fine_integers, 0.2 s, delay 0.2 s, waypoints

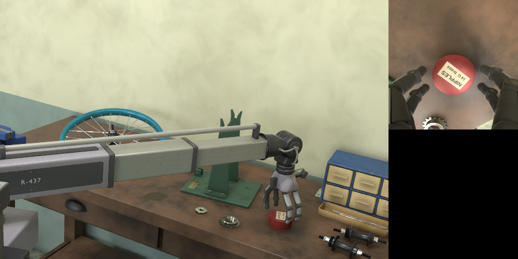R 602 -776 47, 5 -7 -100, -81 -58 0, 91, tips 19 -53 146, 18 54 146, -18 54 146, -18 -54 146. Camera -943 -600 831, 94 9 -33, 12 -99 10
60151,-77648,4730,27562,-14158,1219,9058,1856,-5303,14589,1842,5355,14627,-1842,5352,14643,-1842,-5363,14627

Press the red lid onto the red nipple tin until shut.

60151,-77648,5329,27566,-14160,1221,9039,1862,-5396,14586,1842,5412,14622,-1842,5384,14637,-1842,-5413,14622
